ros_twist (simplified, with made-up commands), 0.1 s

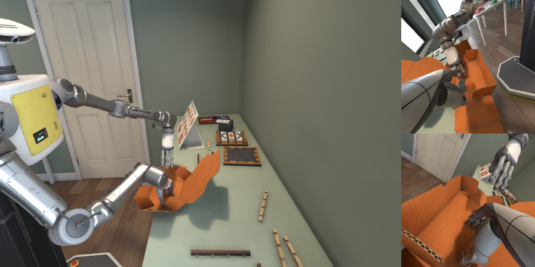R 529 78 798, 0 0 -100, 19 98 0, 67, tips 12 12 134, 24 93 136, 6 98 135, -11 100 131. L 527 308 898, -11 10 -99, -5 99 11, 54, tips 29 -90 95, 29 -155 104, 4 -166 110, -19 -157 105. Base. Camera 651 -824 1524, 7 92 -39, 100 -9 -2

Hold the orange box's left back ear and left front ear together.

right_twist: {linear: {x: 0.000, y: 0.000, z: 0.000}, angular: {x: 0.00, y: 0.00, z: 0.00}}
right_gripper: {position: 0.078}
right_thumb: {thumb_x: 0.000, thumb_y: 0.000, thumb_z: 0.000}
right_index: {index_x: 0.000, index_y: 0.000, index_z: 0.000}
right_middle: {middle_x: 0.000, middle_y: 0.000, middle_z: 0.000}
right_ring: {ring_x: 0.000, ring_y: 0.000, ring_z: 0.000}
left_twist: {linear: {x: 0.044, y: -0.037, z: -0.053}, angular: {x: -0.95, y: 0.50, z: 0.63}}
left_gripper: {position: 0.054}
left_thumb: {thumb_x: 0.000, thumb_y: 0.000, thumb_z: 0.000}
left_index: {index_x: 0.000, index_y: 0.000, index_z: 0.000}
left_middle: {middle_x: 0.000, middle_y: 0.000, middle_z: 0.000}
left_ring: {ring_x: 0.000, ring_y: 0.000, ring_z: 0.000}
cmd_vel: {linear: {x: 0.000, y: 0.000}, angular: {z: 0.00}}
